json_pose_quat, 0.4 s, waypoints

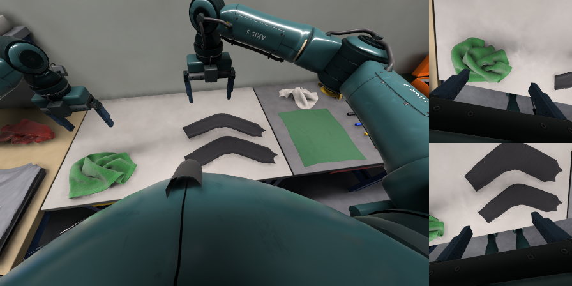R 498 -51 1073, 0 0 -100, 0 -100 0, 110. L 477 334 1022, 0 0 -100, 0 -100 0, 110. Base. Head -8 55. Camera 101 -10 1384, 57 -8 -82, -14 -99 0
{"right": {"position": [0.498, -0.051, 1.073], "rotation": [0.000, -1.000, 0.000, 0.000], "gripper": 0.110}, "left": {"position": [0.477, 0.334, 1.022], "rotation": [0.000, 1.000, 0.000, 0.000], "gripper": 0.110}, "base": [0.000, 0.000, 0.000], "head": [-0.139, 0.959]}

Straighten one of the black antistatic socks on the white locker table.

{"right": {"position": [0.498, -0.052, 0.983]}, "left": {"position": [0.477, 0.334, 0.932]}}
